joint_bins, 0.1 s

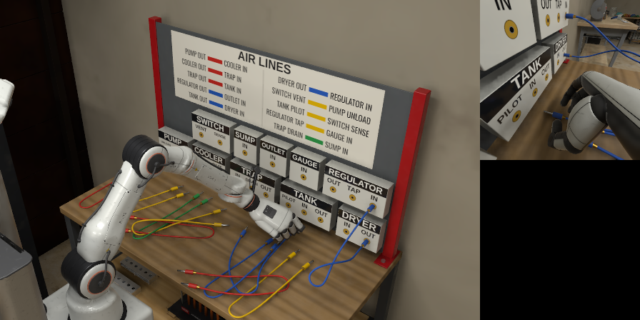R joints 8 32 103 -88 36 147, 760 -200 39, 54 4 -84, 5 -100 -1, 22, tips 24 36 155, 24 97 157, 9 62 105, -14 57 94, -30 55 85. Torso joints 438. Base. Camera -509 -989 1251, 66 53 -53, 62 -78 0

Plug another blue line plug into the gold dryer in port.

128 128 128 128 128 129 39 128 129 128 128 127 128 128 128 128 128 128 128 128 128 128 128 128 128 128
